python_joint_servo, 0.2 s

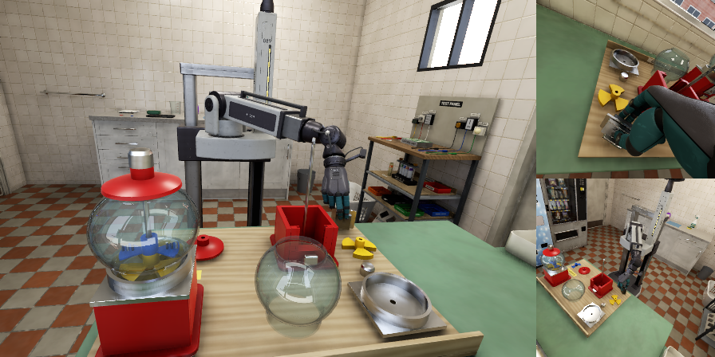R joints -37 83 54 -27 -59 73, 583 337 72, 2 22 -98, 92 -38 -6, 22, tips 15 29 122, 23 66 123, 6 66 123, -8 29 71, -17 30 62. Torso joints 654. Base. Camera 1234 -17 401, -93 17 -32, 16 98 6
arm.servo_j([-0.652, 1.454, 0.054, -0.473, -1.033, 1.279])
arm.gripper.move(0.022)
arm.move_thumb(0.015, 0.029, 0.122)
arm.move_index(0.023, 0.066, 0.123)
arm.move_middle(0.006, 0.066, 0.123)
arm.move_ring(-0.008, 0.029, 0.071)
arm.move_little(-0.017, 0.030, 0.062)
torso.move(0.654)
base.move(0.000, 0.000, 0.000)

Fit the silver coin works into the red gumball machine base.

arm.servo_j([-0.672, 1.470, 0.061, -0.520, -1.120, 1.429])
arm.gripper.move(0.007)
arm.move_thumb(0.017, 0.043, 0.117)
arm.move_index(0.023, 0.060, 0.121)
arm.move_middle(0.006, 0.058, 0.120)
arm.move_ring(-0.008, 0.028, 0.067)
arm.move_little(-0.016, 0.030, 0.060)
